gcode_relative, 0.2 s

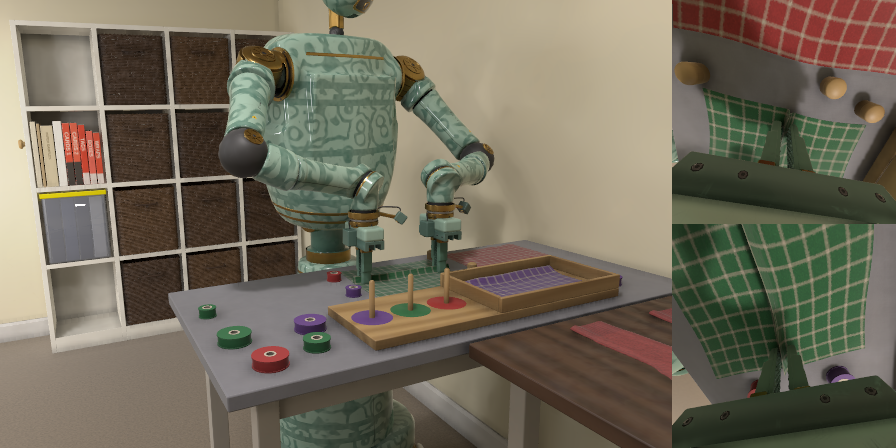R 296 -139 793, 0 -1 -100, 95 -31 1, 11. L 353 52 793, 0 -1 -100, 95 -30 0, 10. Base. Camera 1175 -952 1155, -75 63 -20, 64 76 -2

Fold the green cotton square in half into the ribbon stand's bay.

T1 G91 G1 X0.0 Y0.0 Z0.0 A0.1 B0.1 C0.0 S7.0
T2 G91 G1 X0.6 Y0.6 Z-1.0 A0.0 B0.0 C0.0 S6.6
